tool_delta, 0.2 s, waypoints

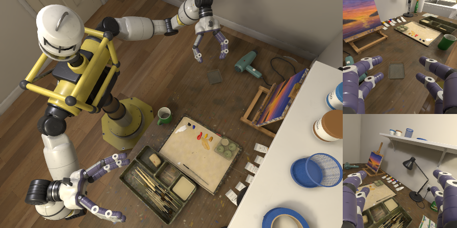R -301 871 28, 100 7 7, 9 -28 -96, 202, tips 29 -117 235, 29 116 235, -29 116 235, -29 -116 235. L 129 1121 797, 12 56 -82, -99 -2 -15, 113, tips 29 72 235, 29 -67 235, -29 -67 235, -29 67 235. Camera 2075, -10 93 35, 99 11 0

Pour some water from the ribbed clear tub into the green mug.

R500500500 L482484511505496499503t500499499i500496500m500496500r500504500
